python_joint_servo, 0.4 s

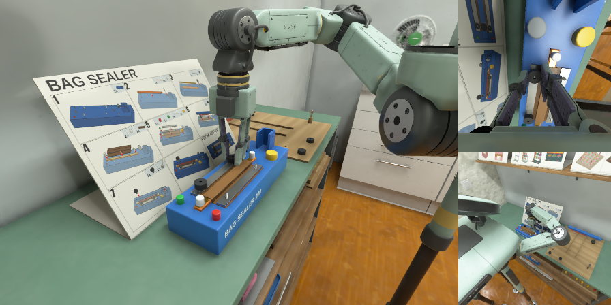R joints 62 111 -76 132 -65 87 155, 554 53 87, -1 -1 -100, -99 -12 1, 22. Torso joints 607. Base. Camera 323 460 323, 46 -77 -45, -86 -51 0
arm.servo_j([1.079, 1.931, -1.320, 2.302, -1.134, 1.515, 2.704])
arm.gripper.move(0.022)
torso.move(0.607)
base.move(0.000, 0.000, 0.000)

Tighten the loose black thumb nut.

arm.servo_j([1.082, 1.931, -1.322, 2.305, -1.139, 1.507, 2.716])
arm.gripper.move(0.038)
